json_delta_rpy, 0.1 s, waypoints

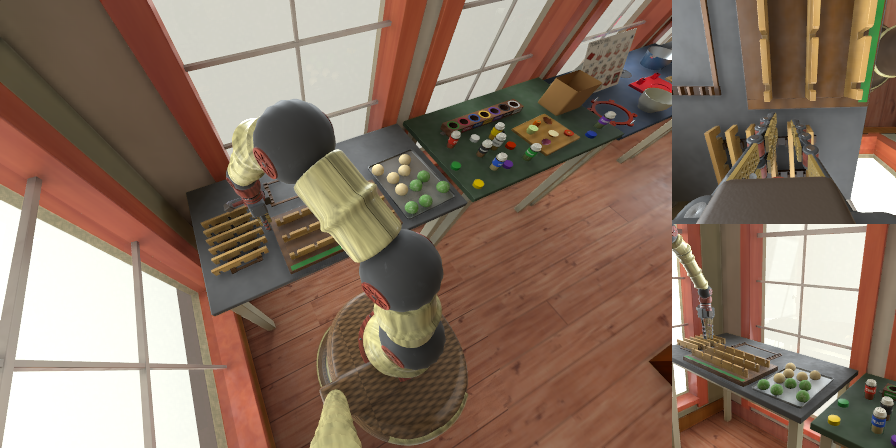R 574 221 912, 0 -1 -100, -100 -6 0, 23. Base. Camera 40 168 1726, 46 -20 -87, -39 -92 0

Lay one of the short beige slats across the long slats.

{"arm": {"position": {"x": -11.7, "y": 83.5, "z": -2.3}, "rotation": {"roll": 0.5, "pitch": 0.1, "yaw": -1.0}}}
